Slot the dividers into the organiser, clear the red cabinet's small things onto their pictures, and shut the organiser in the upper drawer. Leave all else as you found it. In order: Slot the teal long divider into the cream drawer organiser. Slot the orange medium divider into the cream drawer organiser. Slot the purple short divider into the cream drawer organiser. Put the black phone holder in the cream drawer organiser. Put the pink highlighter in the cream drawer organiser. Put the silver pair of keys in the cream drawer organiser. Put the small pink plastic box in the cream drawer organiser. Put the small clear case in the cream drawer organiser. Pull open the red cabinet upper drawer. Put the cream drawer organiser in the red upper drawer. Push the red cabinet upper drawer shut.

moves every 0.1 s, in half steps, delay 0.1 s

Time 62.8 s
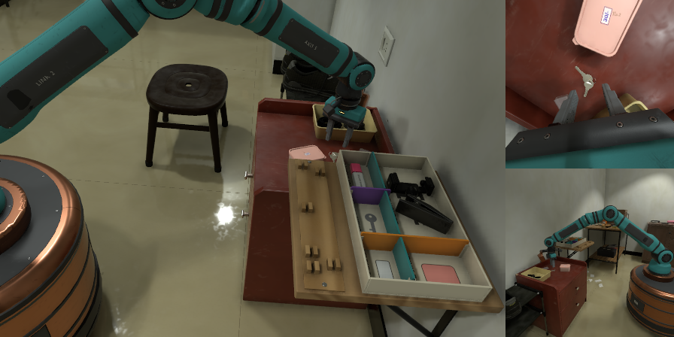C539 R573675506500600500416500554046

R499556498
R499546498
R499528498
hold
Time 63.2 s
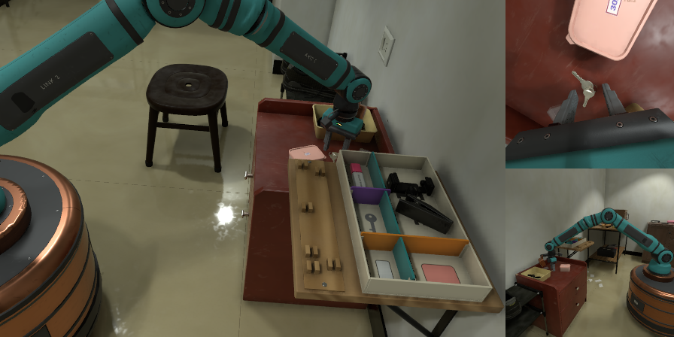C539 R573684506500600500416500554046

hold
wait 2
R497498499
R497500499
R497504499
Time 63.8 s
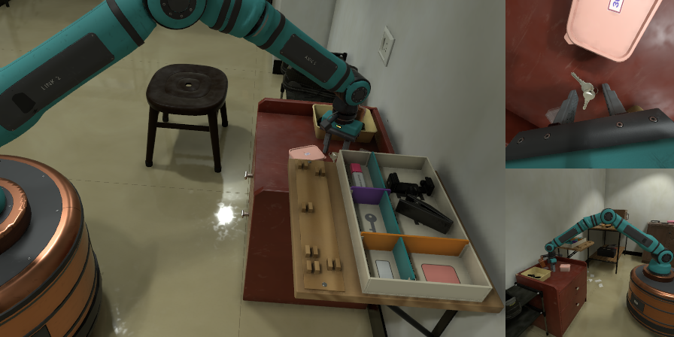C539 R573685505500600500416500554046

R500506500
R500506500
R500506500
R499504498
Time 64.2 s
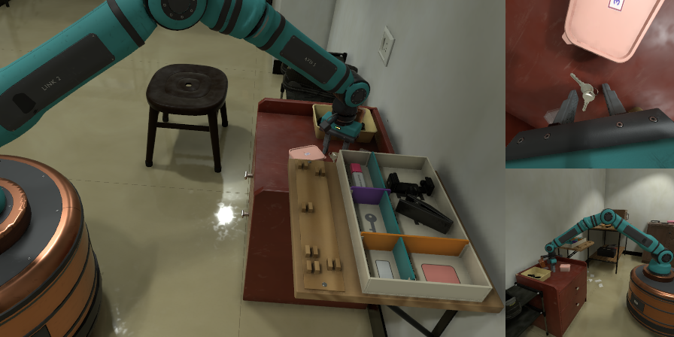C539 R573687506500600500416500554046

R499504498500500500460
R499496498500500500460
R499496498500500500467
hold
